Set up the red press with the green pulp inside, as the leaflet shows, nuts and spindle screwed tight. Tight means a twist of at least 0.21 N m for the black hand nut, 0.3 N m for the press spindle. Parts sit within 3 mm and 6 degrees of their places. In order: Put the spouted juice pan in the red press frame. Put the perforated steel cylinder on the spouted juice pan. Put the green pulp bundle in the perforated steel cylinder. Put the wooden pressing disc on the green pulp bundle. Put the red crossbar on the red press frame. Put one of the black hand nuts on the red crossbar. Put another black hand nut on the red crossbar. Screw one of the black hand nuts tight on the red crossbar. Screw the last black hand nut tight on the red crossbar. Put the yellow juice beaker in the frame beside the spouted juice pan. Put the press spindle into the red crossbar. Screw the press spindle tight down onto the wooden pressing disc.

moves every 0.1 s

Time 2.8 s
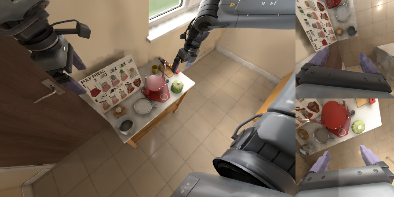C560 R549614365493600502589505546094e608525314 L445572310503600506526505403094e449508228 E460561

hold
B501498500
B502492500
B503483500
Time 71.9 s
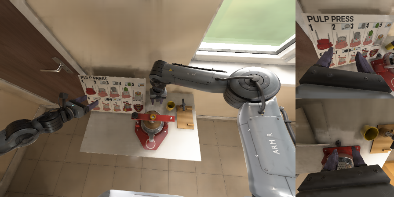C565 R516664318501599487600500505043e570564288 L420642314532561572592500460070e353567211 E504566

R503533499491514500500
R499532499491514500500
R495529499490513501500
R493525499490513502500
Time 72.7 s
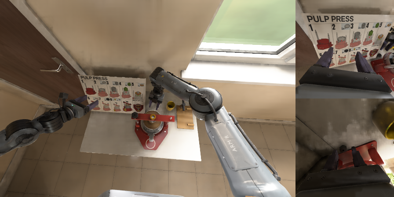C565 R511687317483590460592500461043e552587285 L420642314532561572592500460070e353567211 E504566

R493506500495508502500
R496502500498504501500
hold
R501500501
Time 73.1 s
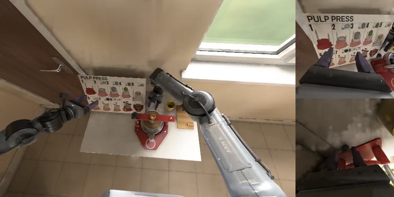C565 R510688317480588458590500456043e548590284 L420642314532561572592500460070e353567211 E504566

hold
hold
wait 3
R501501499
hold
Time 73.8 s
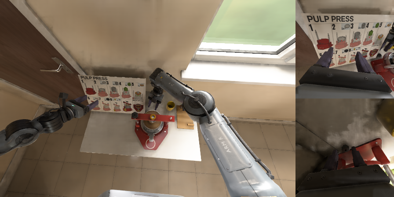C565 R510688317480588458590500456043e548590284 L420642314532561572592500460070e353567211 E504566

hold
hold
R498504496
R496509492
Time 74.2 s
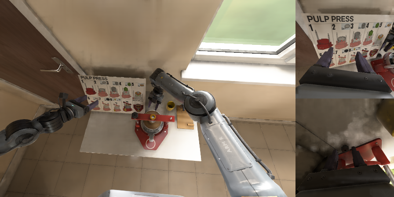C565 R510689316480588458590500456043e549590284 L420642314532561572592500460070e353567211 E504566

R494515487
R493518484
R494516486
R496512491
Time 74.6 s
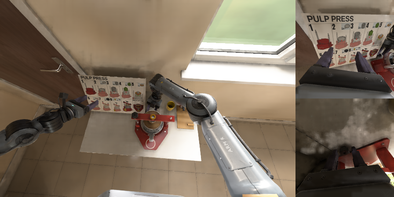C565 R507696310480588458590500456043e552594283 L420642314532561572592500460070e353567211 E504566

R498506496
hold
hold
R500500500500500500460
R500500500500500500460
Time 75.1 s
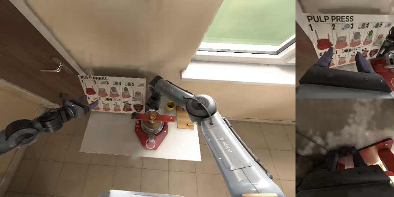C565 R507697309480588458590500456043e552595283 L420642314532561572592500460070e353567211 E504566

R500500500500500500460
hold
R500500500500500500465
hold
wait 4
